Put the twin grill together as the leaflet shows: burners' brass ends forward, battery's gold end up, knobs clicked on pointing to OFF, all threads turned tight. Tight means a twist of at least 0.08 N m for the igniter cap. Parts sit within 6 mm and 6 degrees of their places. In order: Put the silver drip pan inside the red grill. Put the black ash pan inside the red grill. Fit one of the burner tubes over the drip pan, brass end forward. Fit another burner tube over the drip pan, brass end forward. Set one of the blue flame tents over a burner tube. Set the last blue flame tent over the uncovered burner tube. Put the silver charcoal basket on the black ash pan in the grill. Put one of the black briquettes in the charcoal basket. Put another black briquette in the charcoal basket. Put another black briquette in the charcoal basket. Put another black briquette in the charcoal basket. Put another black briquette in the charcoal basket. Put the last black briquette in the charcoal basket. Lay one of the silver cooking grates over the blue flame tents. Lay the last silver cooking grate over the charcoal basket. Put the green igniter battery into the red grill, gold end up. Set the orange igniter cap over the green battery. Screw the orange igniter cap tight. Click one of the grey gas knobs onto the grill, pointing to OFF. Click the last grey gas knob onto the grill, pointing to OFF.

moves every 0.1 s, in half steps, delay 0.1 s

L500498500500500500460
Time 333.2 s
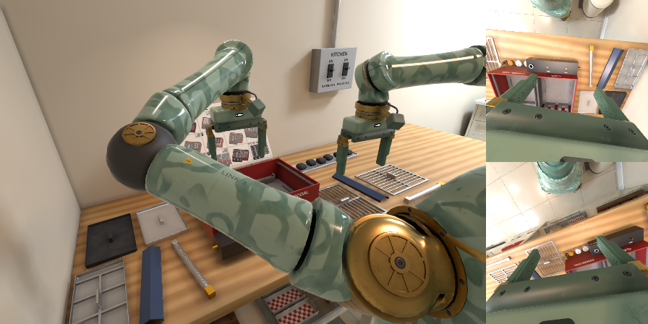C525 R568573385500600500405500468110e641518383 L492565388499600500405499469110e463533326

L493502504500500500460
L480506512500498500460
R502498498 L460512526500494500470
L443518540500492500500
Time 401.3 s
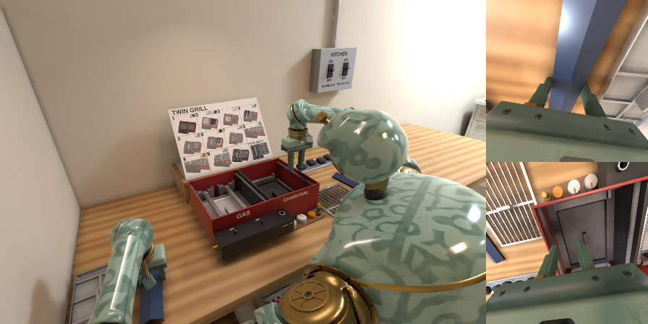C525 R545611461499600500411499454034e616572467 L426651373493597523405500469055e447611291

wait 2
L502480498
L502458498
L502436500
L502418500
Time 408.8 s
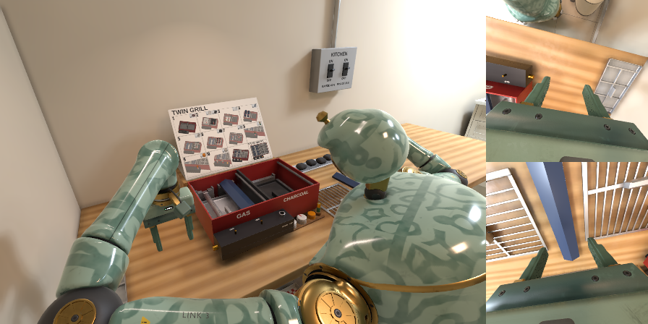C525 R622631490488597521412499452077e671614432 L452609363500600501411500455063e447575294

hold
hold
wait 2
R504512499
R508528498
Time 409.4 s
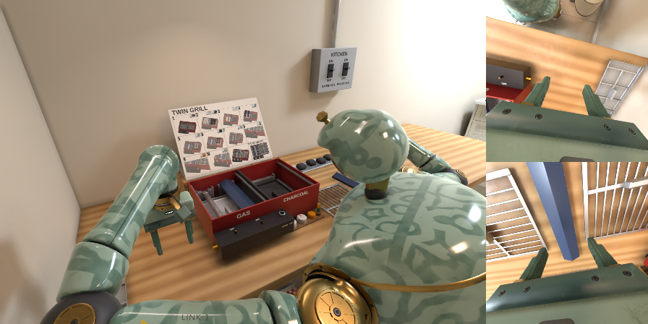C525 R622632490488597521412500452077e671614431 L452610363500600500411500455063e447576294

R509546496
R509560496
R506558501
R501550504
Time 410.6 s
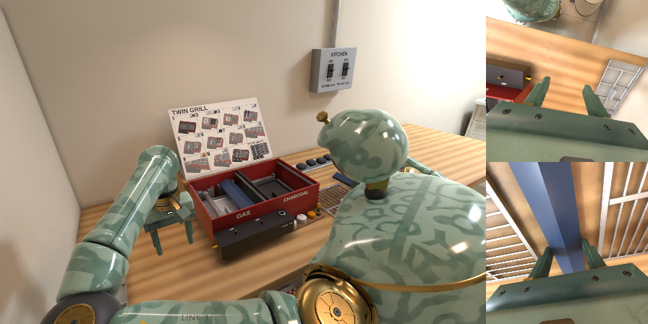C525 R624650491488597521412499452056e671624425 L452610363500600500411500455063e447576294

R500500498500500498490
hold
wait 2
R502500500500500500500
hold
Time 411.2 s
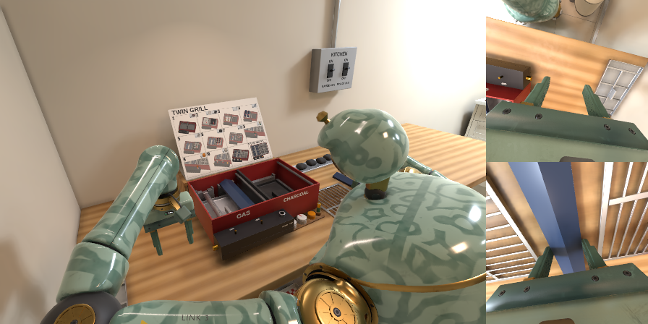C525 R624650491488597521412500452056e671624425 L452610363500600500411500455063e447576294

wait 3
R500500500
hold
hold
R500482500
R500460500
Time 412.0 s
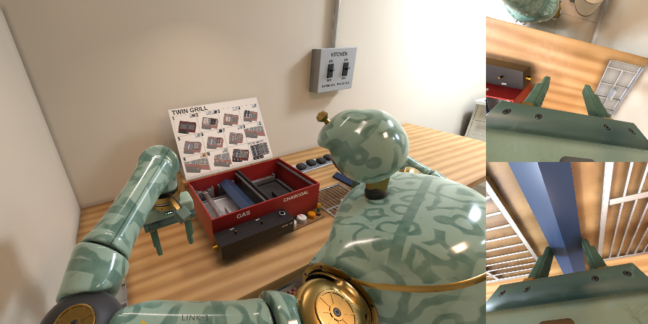C525 R624649491488597521412500452056e671623425 L452610363500600500411500455063e447576294

R500436500e504466520
R502418500e501456526
R500408500e502446528
R493404497e498444531
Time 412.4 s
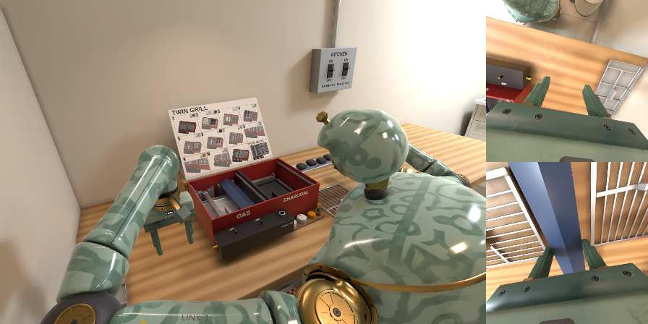C525 R623630491488597521412500452056e672613430 L452610363500600500411500455063e447576294

R471402486e497428533
R442408475500502500500e491416536 Le498498500
R411436463e476434544
R389470453500500500500e462460555
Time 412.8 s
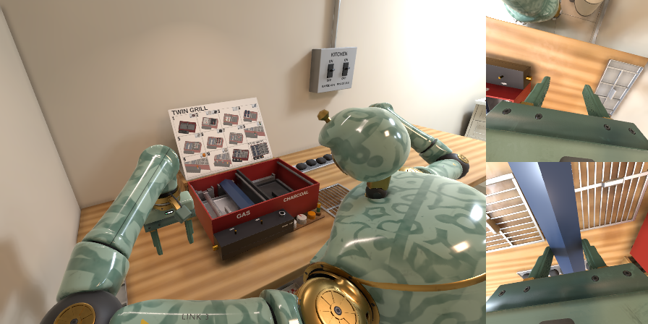C525 R611615485489597521412500453056e669598438 L452610363500600500411500455063e447576294

R382490450
R382494450
R383496448
R383498448498500500500
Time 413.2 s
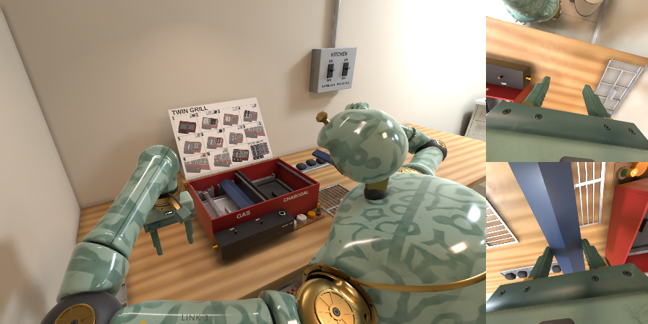C525 R585614475489597521412500453056e656592453 L452610363500600500411500455063e447576294

R381498448
R382496450500502502500e392466561 L500500500
R383496448
R383494448
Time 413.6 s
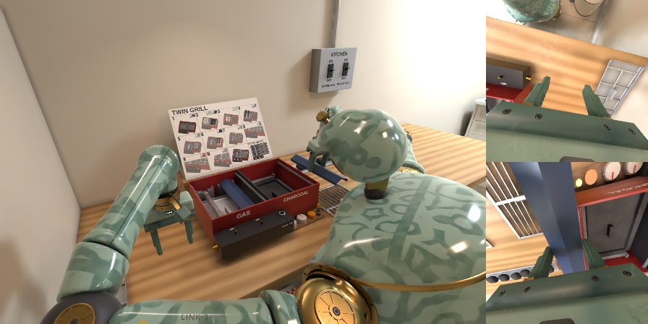C525 R560614463489597521411500454056e632585466 L452610363500600500411500455063e447576294

R381496448
R380496451
R382496450500500502500
R384496450
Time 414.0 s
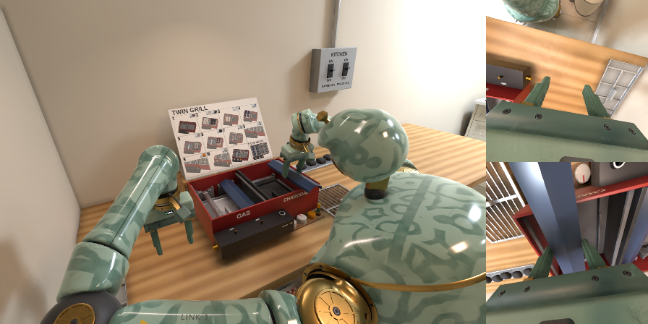C525 R533614452490597521411500454056e603578470 L452610363500600500411500455063e447576294

R382496450e374486481
R382496450e376492470
R382496450503502504500e382494461
R384496450
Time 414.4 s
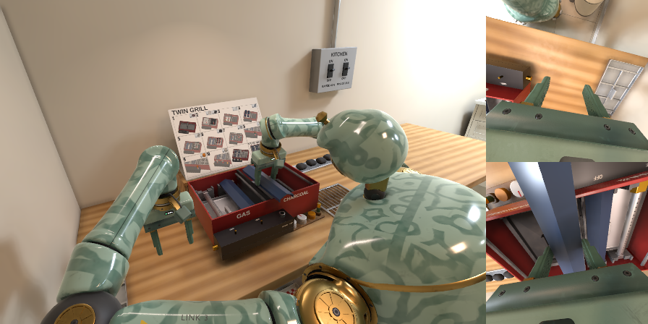C525 R507614441490597521411500455056e576575463 L452610363500600500411500455063e447576294

R382496450
R384496452
R398498457e411512432
R416496466
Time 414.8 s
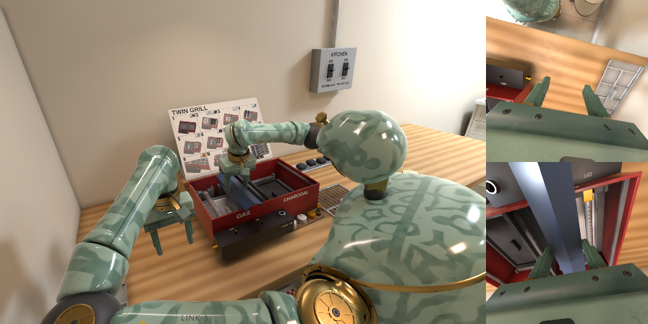C525 R483614430490597521411501455056e553575448 L451610363500600500411500455063e447576294

R442496477
R467496486
R485496495
R494496499
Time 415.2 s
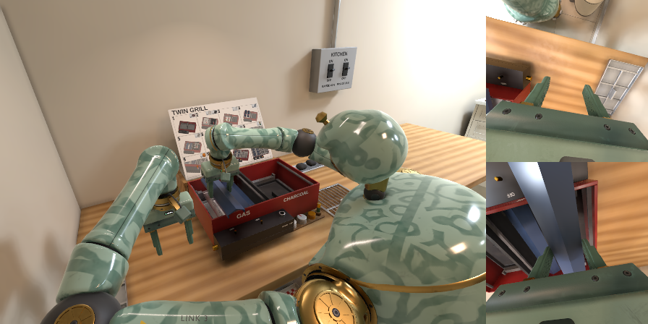C525 R474614426489597521411500455056e546576441 L452610363500600500411500455063e447576294

hold
R500496500
hold
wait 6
R496500511
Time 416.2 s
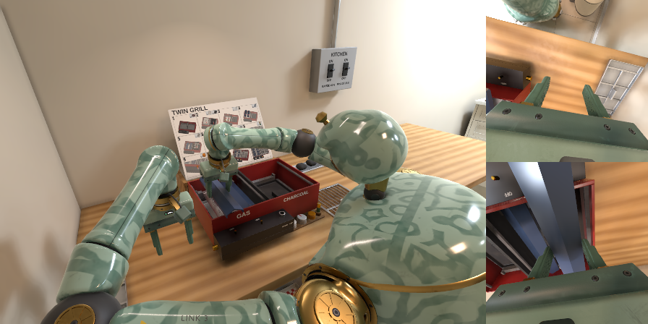C525 R473613426489597521411500455056e545576441 L452610363500600500411500455063e447576294

R489504525498500498500
R483510536
R478512543
R483510538500500500500
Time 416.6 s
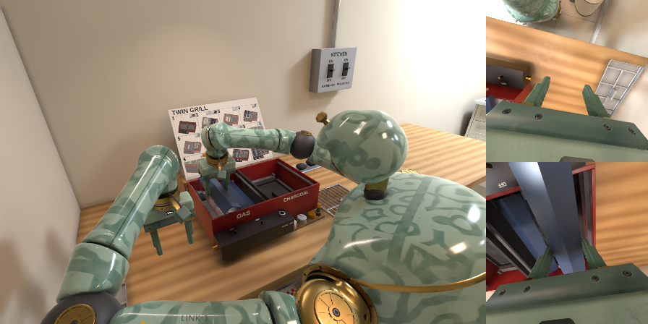C525 R470615432490597520411500455056e544579439 L452610363500600500411500455063e447576294

R489506525
R494514511500500500500
R500526502
R502540500
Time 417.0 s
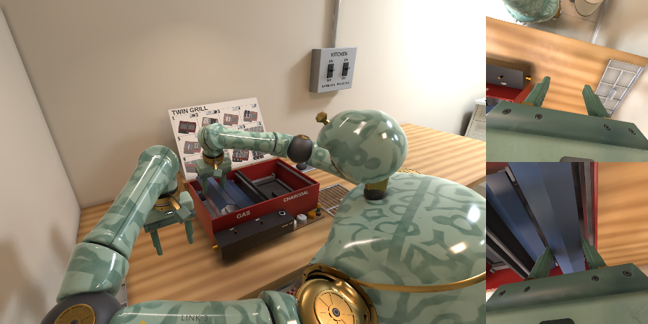C525 R468619437490598520411500455056e543582439 L452610363500600500411500455063e447576294

R502548500
R502544500
R502534500
R502524498
